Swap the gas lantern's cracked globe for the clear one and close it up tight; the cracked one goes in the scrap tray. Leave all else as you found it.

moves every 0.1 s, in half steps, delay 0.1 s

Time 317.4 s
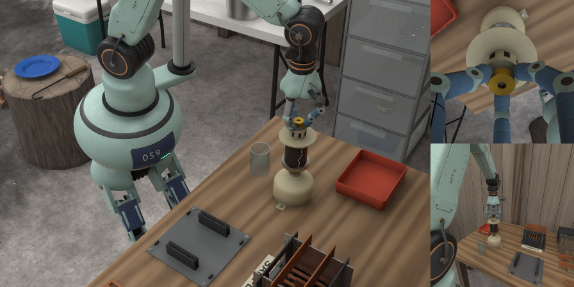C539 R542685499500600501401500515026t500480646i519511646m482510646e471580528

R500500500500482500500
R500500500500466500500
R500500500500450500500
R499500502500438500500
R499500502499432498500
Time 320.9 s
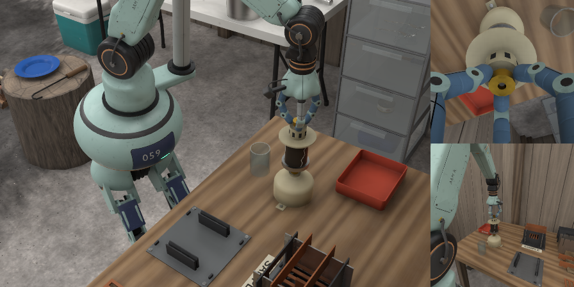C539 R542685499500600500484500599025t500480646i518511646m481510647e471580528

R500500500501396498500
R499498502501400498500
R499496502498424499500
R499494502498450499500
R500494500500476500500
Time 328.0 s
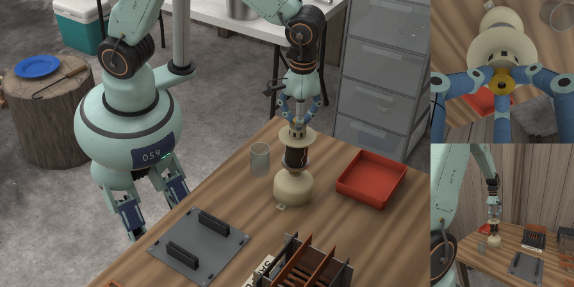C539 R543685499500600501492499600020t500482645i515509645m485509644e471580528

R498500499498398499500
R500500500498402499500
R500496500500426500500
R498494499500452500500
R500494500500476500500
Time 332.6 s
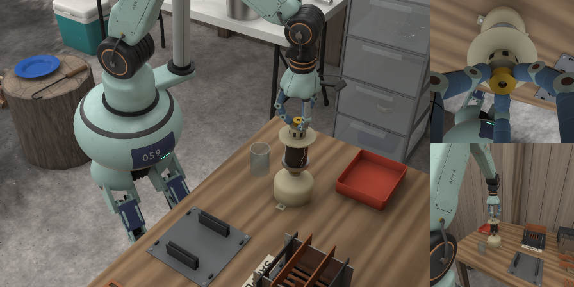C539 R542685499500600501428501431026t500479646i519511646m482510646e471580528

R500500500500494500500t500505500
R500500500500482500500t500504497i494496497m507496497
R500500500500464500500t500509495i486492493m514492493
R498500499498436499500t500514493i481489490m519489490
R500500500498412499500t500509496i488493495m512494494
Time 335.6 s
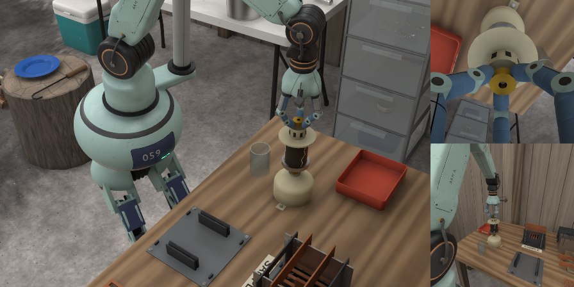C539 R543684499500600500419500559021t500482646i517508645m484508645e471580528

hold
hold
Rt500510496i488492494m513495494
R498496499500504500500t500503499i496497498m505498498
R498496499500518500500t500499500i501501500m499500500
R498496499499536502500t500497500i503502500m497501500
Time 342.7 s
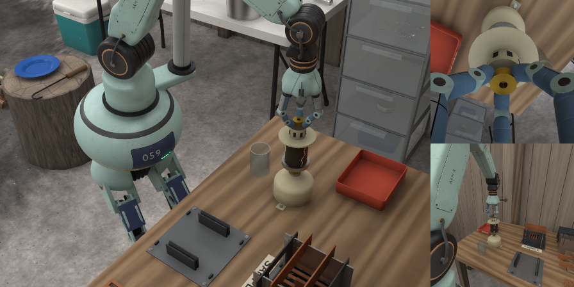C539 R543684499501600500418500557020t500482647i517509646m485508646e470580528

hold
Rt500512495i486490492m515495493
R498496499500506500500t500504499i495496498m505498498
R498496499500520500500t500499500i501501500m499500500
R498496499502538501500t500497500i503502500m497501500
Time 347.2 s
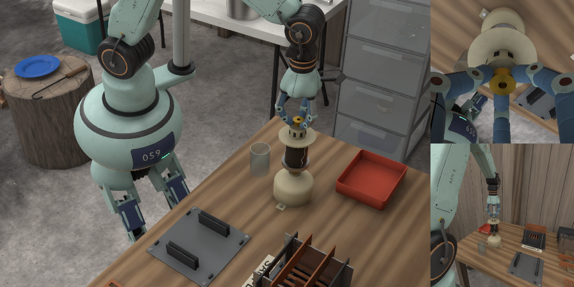C539 R543684499500600500468500405022t500481645i516510645m484508645e471580528

R500498500500400500500t500510496i488492494m514494493
R500500500500398500500t500511495i486491493m516493492
R500500500500400500500t500512495i486490492m517492491
R500498500500398500500i486491492
R500500500500398500500
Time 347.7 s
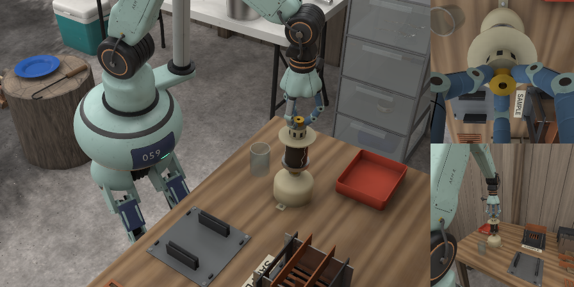C539 R542684499500600500559500419021t500481645i516509645m484509645e471580528

R500500500501398498500
R500500500501400498500
R502500501498400499500
R502500501498398499500
R502500501500398500500
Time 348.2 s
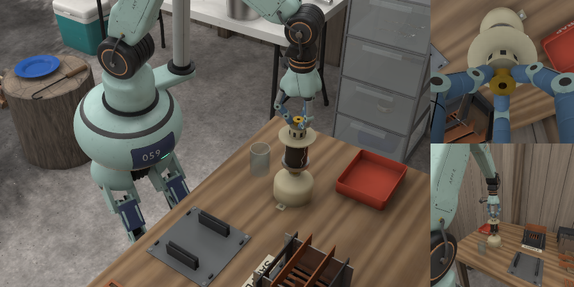C539 R542684499500600500600500502021t500481646i516509645m484509645e471580528

R500500500500398500500
R500500500500398500500
R501500502501398498500
R501500502501398498500
R499500502498398499500
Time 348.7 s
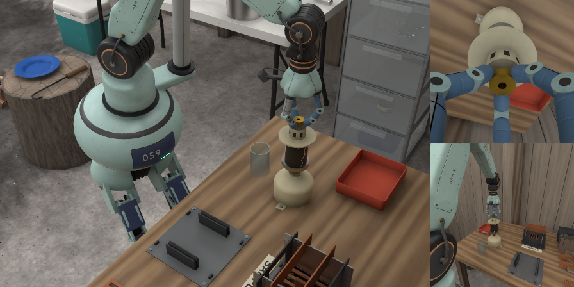C539 R542684499501600501555499583021t500481646i516509645m484509645e471580528

R499500502498398499500
R499500502500400500500
R499500502500400500500
R499500502500398500500
R499500502500398500500
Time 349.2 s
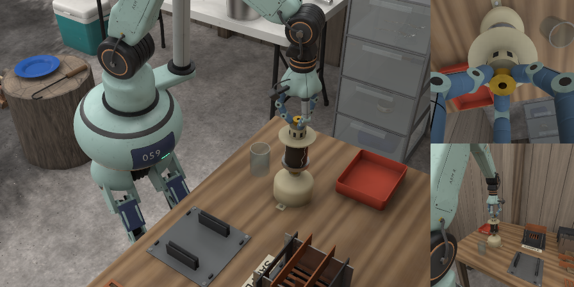C539 R543684499500600500463500593021t500481646i517508645m484509645e471580528

R500500500501402498500
R500498500501424498500
R499496502500450500500
R499496502500476500500
hold
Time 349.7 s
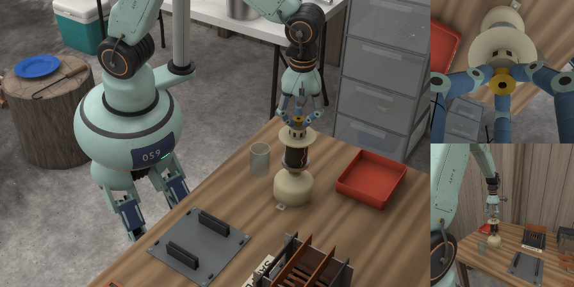C539 R543684499500600501417500556021t500481646i517508645m485509645e470580528

hold
hold
R500494500t500512494i484493492m515491492
R500490500
R500486500
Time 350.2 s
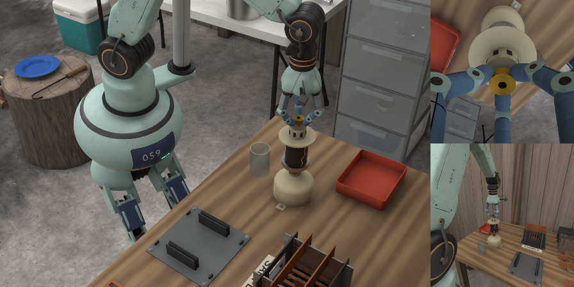C539 R543682499501600501417500556021t500481645i517508645m484509645e470579528

R500484500
R500478500
R494470498
R471464494500506500500
R443464487500512500500
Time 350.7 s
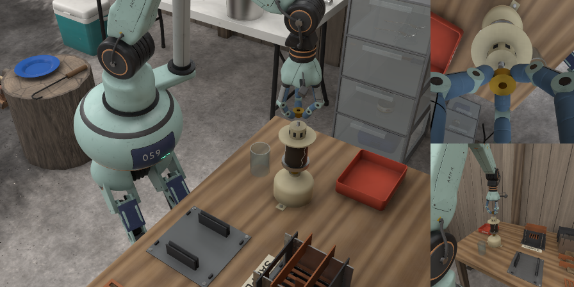C539 R540675499501600501418500558021t500481645i517509645m484509645e466577530

R420482480500518500500i484493492m515490491
R407508477499522502500
R409534477499520502500
R418556480499518502500
R438574485499516502500
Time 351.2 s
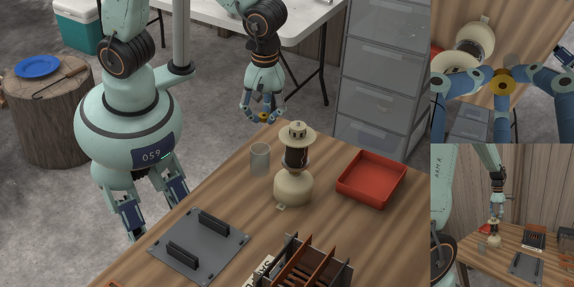C539 R519678493501600500429500570021t500481645i516509645m484509645e454572532

R455588490500512500500
R473596493
R486602496499502502500
R496604499
R500604500
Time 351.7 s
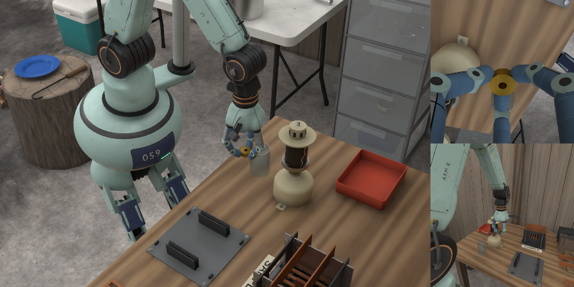C539 R510707491500600501434499575021t500481645i516509645m484509645e463578523

R502602501
R502602501
R500602500
R500596500
R500576500
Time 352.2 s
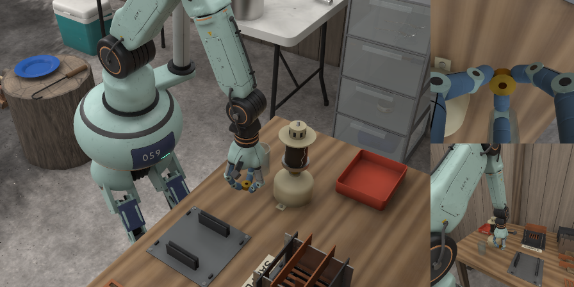C539 R510735491500600501434499575021t500481645i516509645m484509645e479593510

R500556500
R500536500
R500522500t500509496i488493494m514493493
R500510500t500508496i490494495m512494494
Rt499507497i491495496m511494495
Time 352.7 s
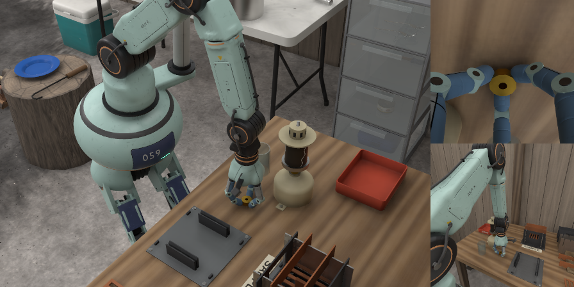C539 R510744491500600501434500575021t500481645i516509645m484509645e484599507

Rt499509496i489494494m513493493
Rt499510495i487493493m514492492
Rt500508496i489494495m512493494
Rt500503499i496498499m504498499
R500500500t500499500i501501500m499501500
Rt500497500i503502500m497502500
R500496500t500495500i504503500m496502500
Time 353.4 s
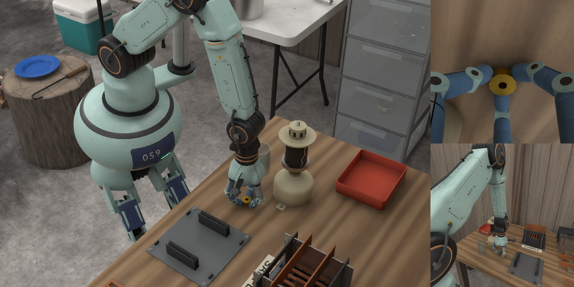C539 R510744491500600501434500575025t500479645i518510645m483510645e484599507

R500486500t500483501i514509501m484509501
R500470500m486508501
R500446500t500490501
R500424500t500497500i504502500
R498410499m499501500
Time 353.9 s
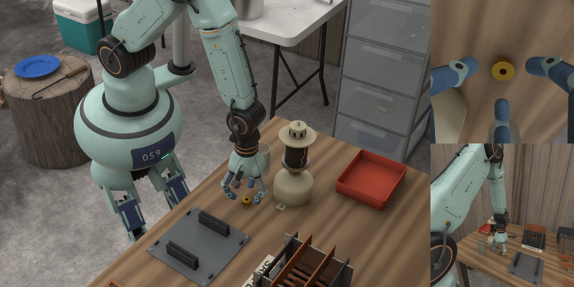C539 R510733491500600500434500575057t500464646i532518646m468518647e478591512

R498402499
R499400502
R500398500
R500400500
R504400501
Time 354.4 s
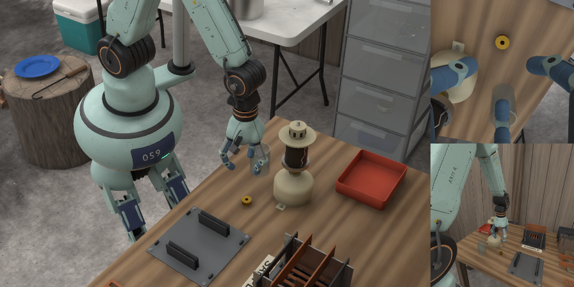C539 R510708491500600500434500575057t500463646i532518646m468519647e465579522

R514402504500504500500
R525406507500508500500
R545416510502514501500
R563426513502520501500
R578446517502524501500
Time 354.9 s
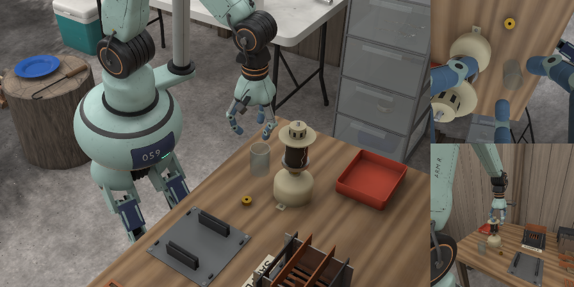C539 R519680493500600500442500582057t500463646i532518646m468519647e454573532

R589466522500526500500
R595490524500530500500
R589512522502528501500
R558544514501518498500
R526566505501508498500
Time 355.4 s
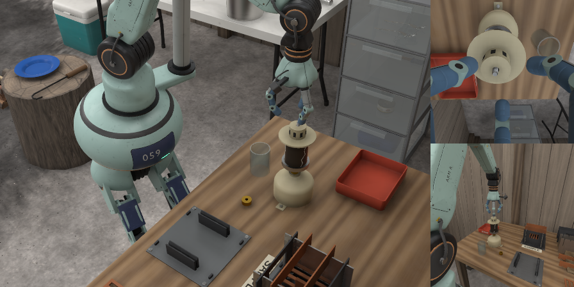C539 R542680499500600500463500593057t500463646i532518646m468519647e469579529

R506558502
R500540500
R498520499
hold
hold
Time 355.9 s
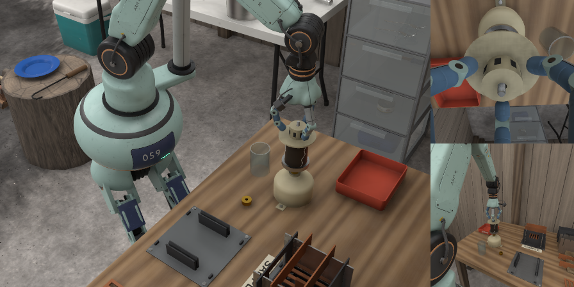C539 R542690499500600501464499593057t500463646i532518646m468519647e473581527

hold
Rt500504500i496498500m504497500
hold
Rt500504500m504498500
Rt500504500i496498500m504498500
Rt500504500i496498500m504498500
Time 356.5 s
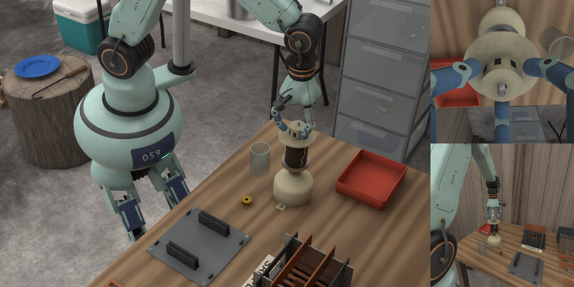C539 R542689499500600501464500593048t500468646i528516646m472516646e472581527

Rt500504500m504498500
Rt500504500i496498500m504498500
Rt500504500i496498500m504498500
Rt500499500m504498500
Ri496498500m500499500
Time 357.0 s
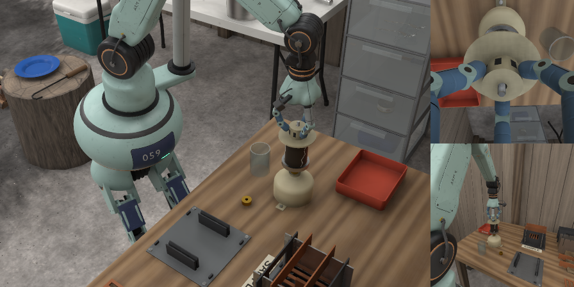C539 R542689499500600501464500593038t500472647i523514646m477514647e472581527

Rt500504499i497498499m504497498
Rt500510497i490494496m510494495
Rt500511497i489494495m513494495
Rt500509497
R500496500
R500488500
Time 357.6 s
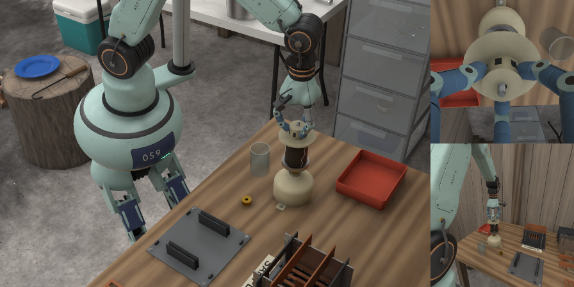C539 R542689499500600501464500593035t500474646i522513646m478512646e472581527

R500480500
R500476500
R500464500
R500446500t500510496i487493494m513493494
R503430511500502500500t500511496i485492493m514492494
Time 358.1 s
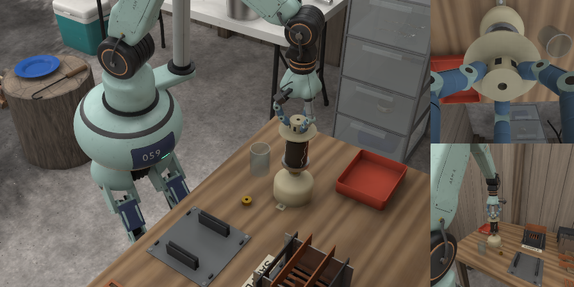C539 R543682499500600501464500593035t500474646i522513646m478512646e469579529

R512424530500508500500t500512495i484491492m516491492
R527442555500516500500
R539478579499522502500m516492493
R544510591501526502500
R545532593502526501500
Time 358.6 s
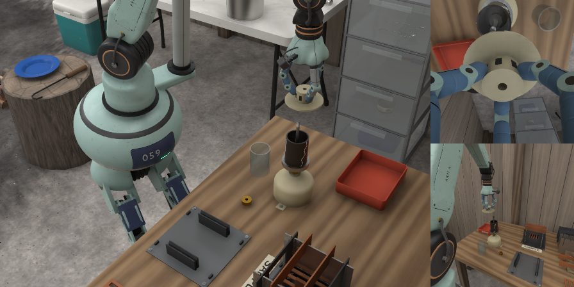C539 R549669513500600500477500597034t500474646i521513646m478512646e470578534

R540550583501524498500
R534566573501520498500
R528584557502516501500
R520598541502512501500
R512606524m517493493
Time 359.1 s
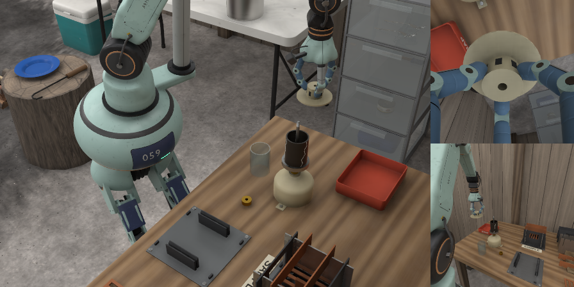C539 R558687533500600500496500600034t500474646i521513646m478512646e482584538

R505606512501502498500
R501608502
R500608500
R500608500
R500606500
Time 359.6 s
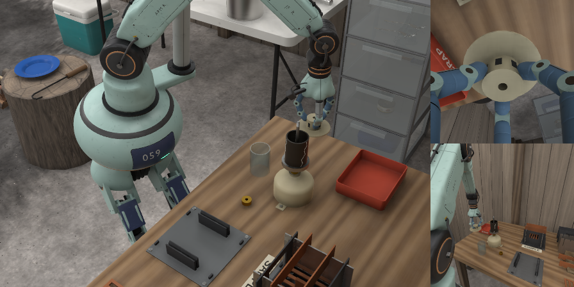C539 R559717536500600501498499600034t500474646i522513646m478513646e496596536

R500592500
R500574500
R500552500
R500532500
R500516500
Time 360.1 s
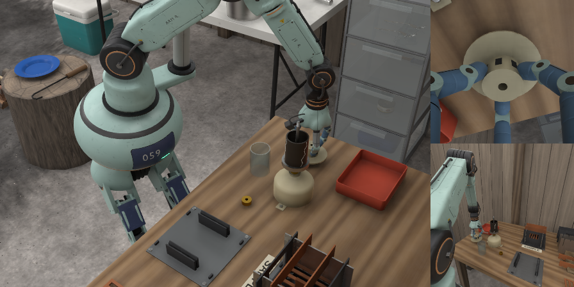C539 R559738536500600501498499600034t500474646i522513646m478513646e505606535

hold
hold
hold
Rt500506498i492496497m509496497
R500498500t500499500i499500500m501500500
Rt500498500i502501500m498501500
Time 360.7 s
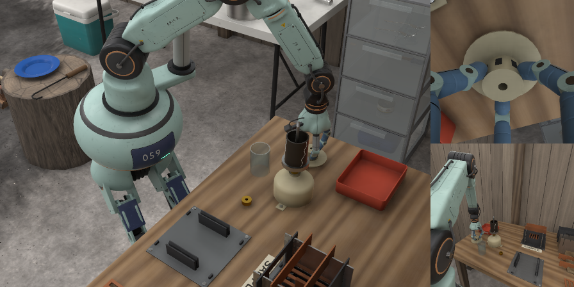C539 R559739536500600501498499600036t500474646i522513646m478513646e505607535

R500494500t500496500i503502500m496502500
R500482500t500490500i510505500m490506500
R500466500t500482501i517510500m483510500
R500438500i514508500m486508500
R498414499t500491500
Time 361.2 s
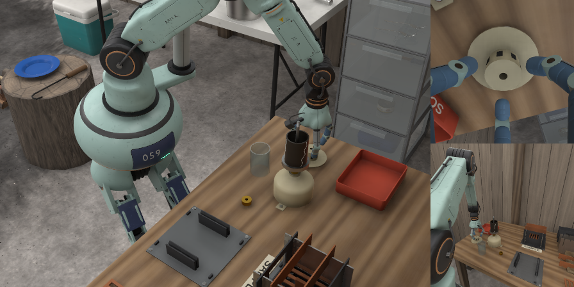C539 R559733536501600501498499600064t500460647i534520647m466520647e503604535

R498400499
R498392499
R499390498
R496390493
R490394483
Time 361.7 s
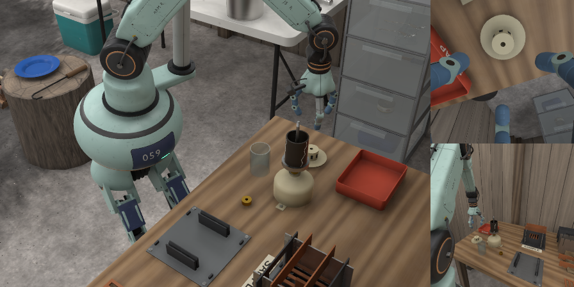C539 R559701535501600500498500600076t500454646i540523646m460523646e487587537

R486398469
R476408450
R468422433
R464442420
R458462410
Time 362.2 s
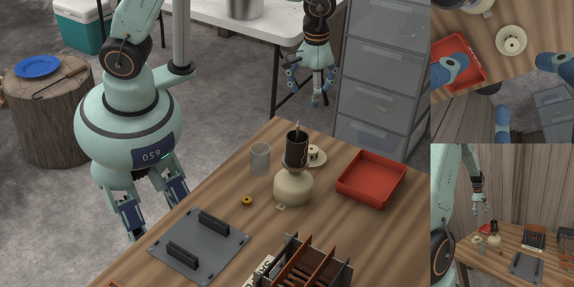C539 R552678520501600501498499600076t500454646i540523646m460523646e473579534

R455482405
R457502407
R470542434
R485582465
R495598486
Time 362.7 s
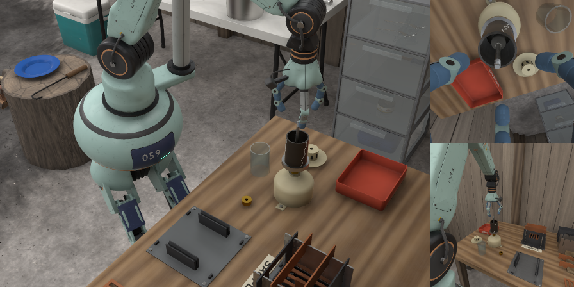C539 R543685500500600501498499600076t500454646i540523646m460523646e471580528

R499592496
R500572500
R499544502
R499522502
hold
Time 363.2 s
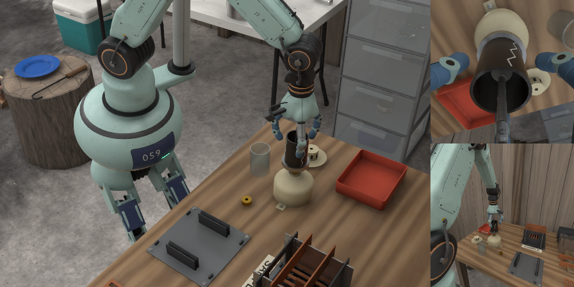C539 R543701499500600501498499600076t500454646i540523646m460523646e478585524

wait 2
Rt500505500i496497500m504497500
hold
Rt500505500i496497500
Rt500505500i496498500m504498500
Rt500505500i496498500m504498500
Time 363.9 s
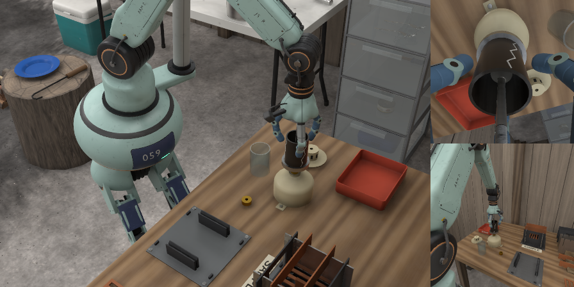C539 R543701500500600501498499600067t500459646i536521647m464521646e478585524

Rt500505500i496498500m504498500
Rt500505500i496498500m504498500
Rt500505500i496498500m504498500
Rt500502500i496498500m504498500
Ri499500500m501500500
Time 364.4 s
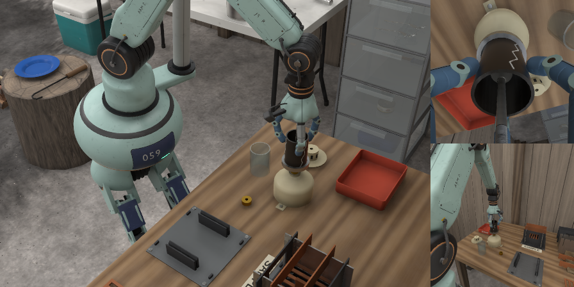C539 R543701499500600501498499600055t500465647i531518647m469518647e478585524

Rt500505499i495497499m505497499
Rt500509497i489494496m511494496
Rt500512496i485491495m515491495
Rm514492495
R500494500
R500486500
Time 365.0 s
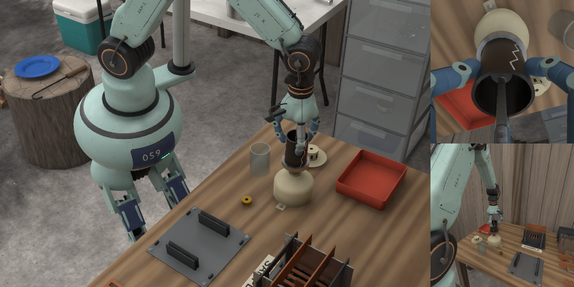C539 R543701499500600501498499600052t500467646i530517646m470517646e478585524

R500474500
R500462500
R500442500
R500418500
R498402499
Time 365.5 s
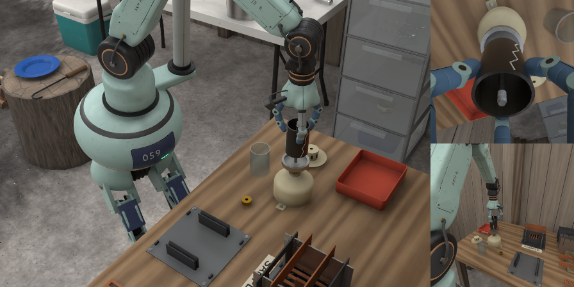C539 R543690499500600500498500600052t500467646i530517646m470517646e474582526

R500394500
R506398502
R518402503
R546426506
R580466511
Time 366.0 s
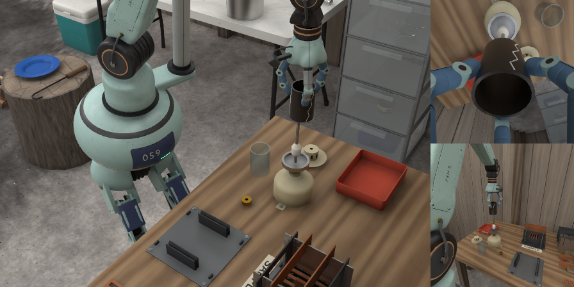C539 R547661500501600500498500600052t500467646i530517646m470517646e468578530

R602500515
R607518519
R603530518
R597542516
R589556516
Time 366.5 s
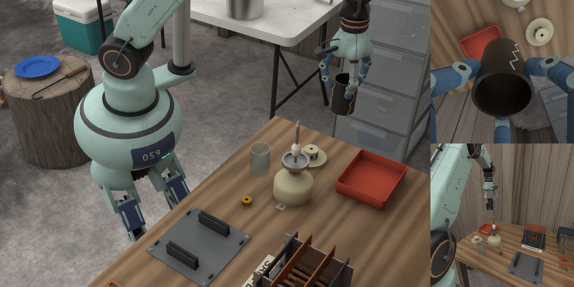C539 R575666505500600500498500600052t500467646i530517646m470517646e491594528

R579572513
R568584510
R552592508
R536600506
R524606504
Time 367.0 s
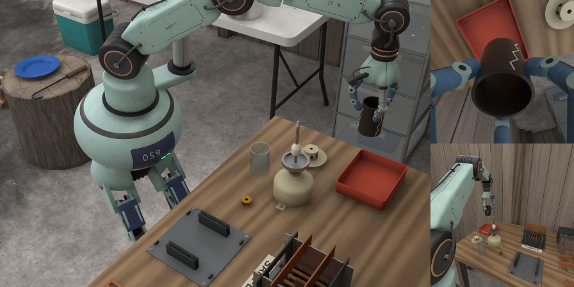C539 R591689508500600500498500600052t500467646i530517646m470517646e507613528

R514608502
R506606500
R502606501
R500600500
R500584500
